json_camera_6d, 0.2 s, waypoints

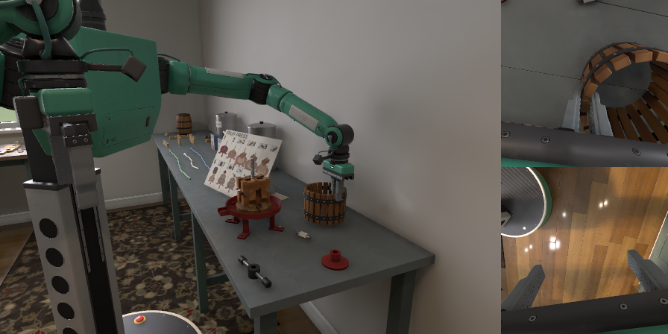R -226 23 411, 2 96 27, 64 19 -74, 110. L 293 100 1085, 3 96 26, -36 -23 90, 12. Base. Camera 512, -3 -96 -27
{"right": {"position": [-0.226, 0.023, 0.411], "rotation": [0.766, -0.189, 0.615, 0.643, 0.194, -0.741], "gripper": 0.110}, "left": {"position": [0.293, 0.100, 1.085], "rotation": [-0.932, 0.121, -0.342, -0.362, -0.235, 0.902], "gripper": 0.012}, "base": [0.000, 0.000, 0.000]}

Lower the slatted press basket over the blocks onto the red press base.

{"right": {"position": [-0.227, 0.023, 0.411], "rotation": [0.766, -0.190, 0.615, 0.643, 0.192, -0.741], "gripper": 0.110}, "left": {"position": [0.283, 0.055, 1.072], "rotation": [-0.932, 0.121, -0.341, -0.361, -0.241, 0.901], "gripper": 0.000}, "base": [0.000, 0.000, 0.000]}
